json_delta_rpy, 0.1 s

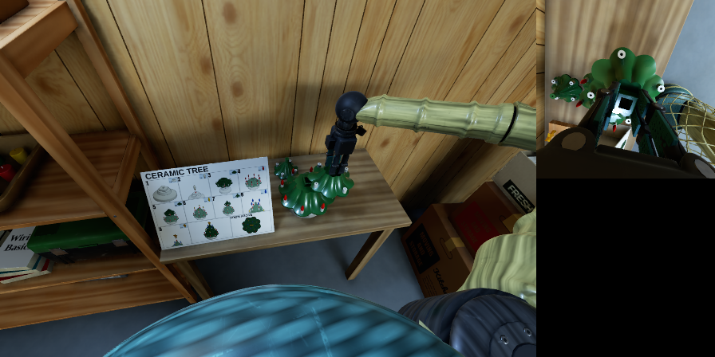R 601 -434 239, -1 -1 -100, -98 18 0, 30. Base. Head -19 49. Camera 124 -26 847, 62 -21 -76, -32 -95 0

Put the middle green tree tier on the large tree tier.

{"arm": {"position": {"x": 9.1, "y": 15.4, "z": -0.1}, "grip": 0.00}}
